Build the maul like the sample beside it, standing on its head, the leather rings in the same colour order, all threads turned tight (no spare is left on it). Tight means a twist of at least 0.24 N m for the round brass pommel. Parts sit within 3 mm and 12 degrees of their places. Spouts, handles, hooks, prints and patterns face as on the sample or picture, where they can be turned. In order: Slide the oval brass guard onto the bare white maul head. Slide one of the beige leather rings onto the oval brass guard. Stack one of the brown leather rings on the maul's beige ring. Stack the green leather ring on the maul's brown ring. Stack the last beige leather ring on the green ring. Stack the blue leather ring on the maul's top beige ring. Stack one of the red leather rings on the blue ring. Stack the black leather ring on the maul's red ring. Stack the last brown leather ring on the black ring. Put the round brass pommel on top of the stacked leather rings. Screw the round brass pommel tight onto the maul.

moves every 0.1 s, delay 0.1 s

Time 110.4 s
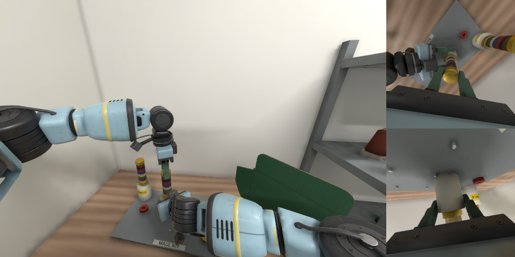C521 R475617351460557571413501450057e561564275 L474586349500600499476501597035e407528311

L501499500501556500500
L501499501500556500500
L501499500501556500500
L501499500501555500500
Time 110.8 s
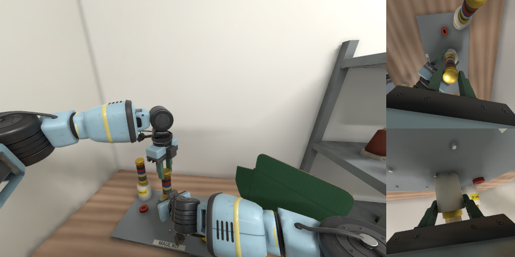C521 R475617351460557571413501450057e561564275 L474586349500600499555501583035e406531312

L501499500501555500500
L501499500501556500500
L500499500501556500500
L500499500500557500500
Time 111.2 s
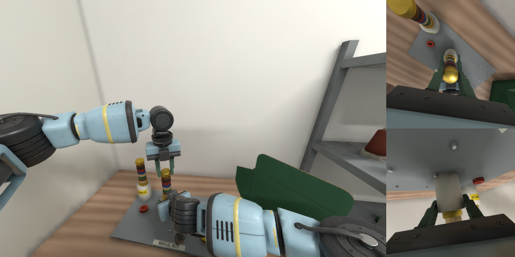C521 R474617351460557571413501450057e561564275 L474586349500600500599500517035e406532312

L500499500500556500500e500506502
L500499500500555500500
L499499499501552500500
L499499500501533500500
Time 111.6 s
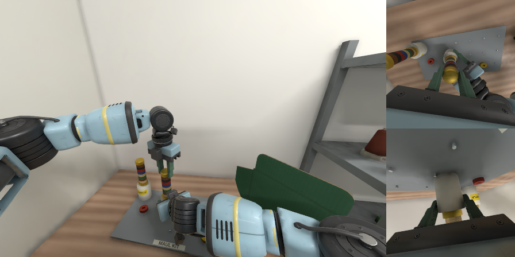C521 R474617351460558571413501450057e560564275 L474586349500600499579499439035e406534312

L499499500501513500500
hold
L500499500
L500499500500499501513
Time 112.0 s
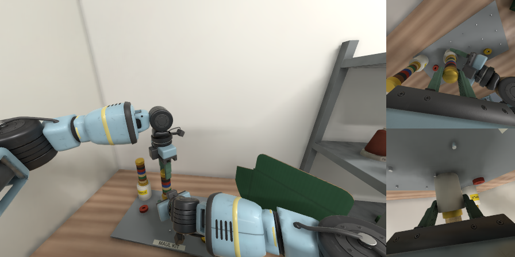C521 R474617351460558571413502450057e560564276 L474586349501600500557499418035e406534312

hold
L500499500501500500500
hold
L500500500500496500500e499505501
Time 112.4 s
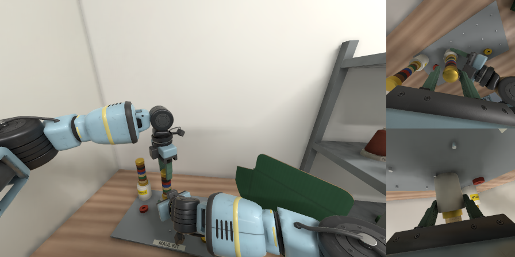C521 R474617351460558571413501450057e560564276 L474586349500600500558500418048e406534313

L500500500500477500500
L500501500500457500500
L500500500500447500500
L500500500500444499500
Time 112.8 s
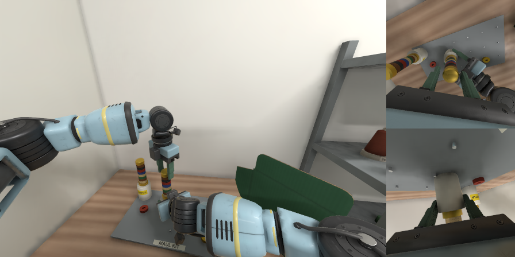C521 R474617351460558571413501450057e560564276 L474586349500600500575500433048e406534313

L500500500500444499500e500497499
L500500500499444499500
L500500500499444500500
L500499500500444500500e502494499
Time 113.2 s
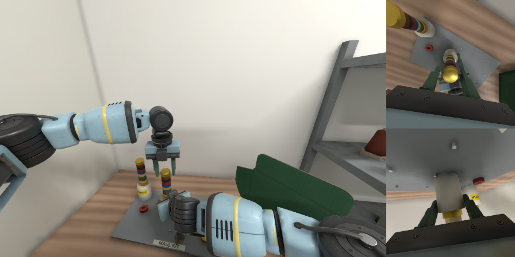C521 R474617351460558571413501450057e560564276 L474586349500600500598500519048e406532312

L500500500500444500500
L500500500500445500500
L501500500500445500500e502495499
L501500499500444500500
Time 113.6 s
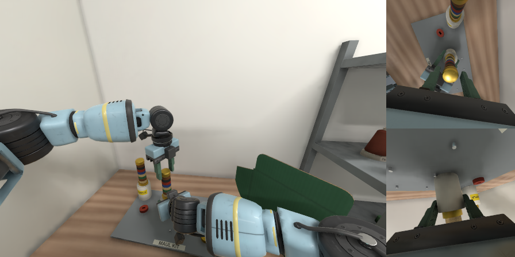C521 R474617351460558571413501450057e560564276 L474586349500600500561500579048e407529311

L500500500500444499500
L500500500500445499500
L500500500500445500500e501496499
L500500500500444500500
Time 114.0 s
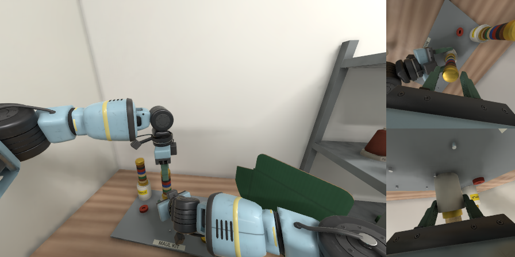C521 R474617351460558571413501450057e560564276 L474586349500600500474500597048e407526310

L500501500500444499500
L500501499499444499500
L500500499499444500500
L500500500500444500500e503493498
